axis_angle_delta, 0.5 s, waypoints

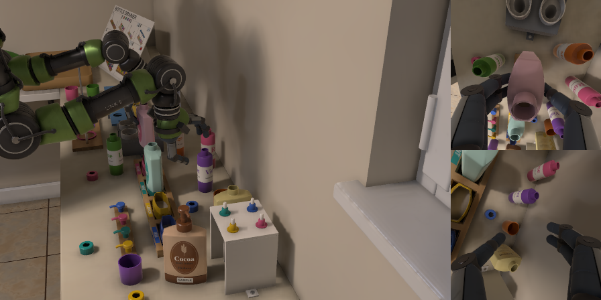R 538 -107 203, 52 39 -76, 64 42 65, 67, tips 0 -42 145, 12 42 147, -12 42 147. L 454 176 172, -1 1 -100, 100 6 -1, 39, tips 0 28 145, 12 -28 147, -12 -28 146. Base. Camera 281 -1305 812, 25 86 -45, 96 -27 0

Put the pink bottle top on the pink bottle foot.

right position: 2.1 -3.0 -0.5; rotation: 0.45 0.34 -0.83 42.9; gripper: 6.7; thumb: 0.0 0.0 0.0; index: 0.0 0.0 0.0; middle: 0.0 0.0 0.0
left position: 0.0 -3.8 -3.1; rotation: -0.11 0.04 -0.99 4.2; gripper: 2.4; thumb: 0.0 -1.1 -0.3; index: 0.0 0.9 -0.2; middle: 0.0 0.8 -0.2
base: 0.0 0.0 0.0
